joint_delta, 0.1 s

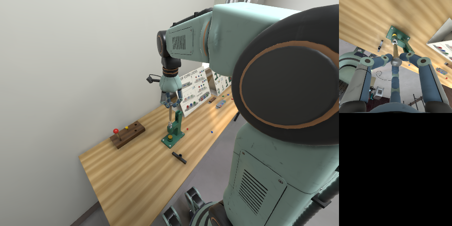R joints 13 -3 94 2 77 65, 398 -89 308, 2 -2 -100, 19 -98 2, 19, tips 0 -16 146, 16 10 146, -16 9 146. Torso joints 143. Base. Head -35 42. Camera 52 162 640, 60 -43 -67, -58 -82 0

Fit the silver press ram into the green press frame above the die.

R497500508499492502485t500516491i477489486m521488487 B500500500 E500500
